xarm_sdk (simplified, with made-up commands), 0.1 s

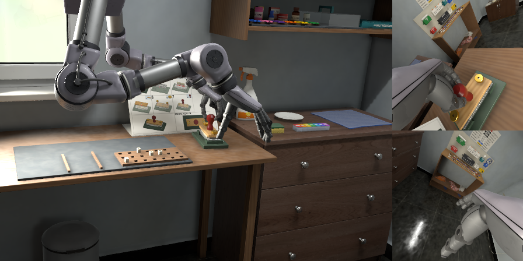R 385 -348 1072, 0 0 -100, 100 0 0, 96, tips 15 -12 123, 26 105 124, 5 106 125, -16 106 122, -40 102 103. L 450 405 915, -1 1 -100, -95 31 1, 30, tips 15 -24 124, 22 -69 125, 5 -69 125, -12 -42 56, -28 -39 51. Base. Camera 81 -1423 1413, 16 94 -29, 99 -15 6
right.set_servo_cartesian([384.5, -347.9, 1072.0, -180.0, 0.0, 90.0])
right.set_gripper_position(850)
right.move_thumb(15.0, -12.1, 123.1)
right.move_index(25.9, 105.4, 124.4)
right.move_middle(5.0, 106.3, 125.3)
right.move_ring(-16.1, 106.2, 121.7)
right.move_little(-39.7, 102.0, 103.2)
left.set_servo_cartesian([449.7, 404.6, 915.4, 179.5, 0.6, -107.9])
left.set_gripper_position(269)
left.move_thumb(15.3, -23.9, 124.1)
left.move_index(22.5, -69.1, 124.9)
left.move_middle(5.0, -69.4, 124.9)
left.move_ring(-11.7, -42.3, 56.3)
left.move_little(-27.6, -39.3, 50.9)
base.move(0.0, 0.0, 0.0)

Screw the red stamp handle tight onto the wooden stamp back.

right.set_servo_cartesian([384.6, -347.9, 1072.0, -180.0, 0.0, 90.0])
right.move_thumb(15.0, -12.0, 123.1)
left.set_servo_cartesian([450.3, 406.6, 915.4, 179.9, 0.1, -134.4])
left.set_gripper_position(137)
left.move_thumb(17.3, -45.6, 117.6)
left.move_index(21.5, -57.6, 122.0)
left.move_middle(5.0, -57.9, 120.9)
left.move_ring(-11.5, -41.5, 56.8)
left.move_little(-27.3, -39.3, 50.8)
